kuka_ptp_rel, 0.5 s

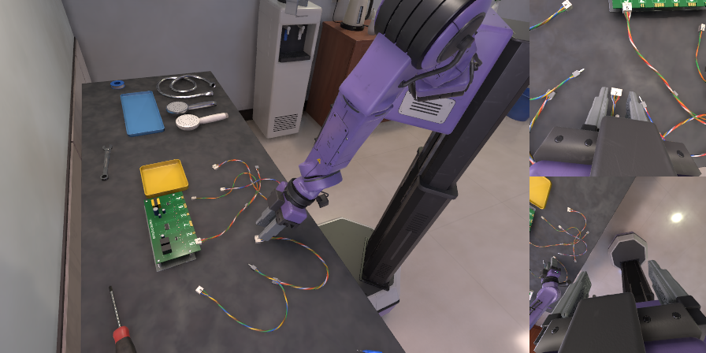R joints 141 2 70 76 108 109 -150, 418 68 1244, 0 0 -100, 0 -100 0, 94. L joints 155 52 -40 134 -11 40 -45, 318 472 845, 43 25 -87, 50 -86 0, 31. Torso joints 795. Camera 207 893 1421, 21 -70 -68, -93 -36 8

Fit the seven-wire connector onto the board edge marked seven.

R: PTP_REL {A1 0.05, A2 0.15, A3 0.02, A4 0.18, A5 0.01, A6 -0.05, A7 0.05}
L: PTP_REL {A1 -4.74, A2 2.90, A3 3.83, A4 -3.37, A5 -0.18, A6 0.63, A7 -0.94}
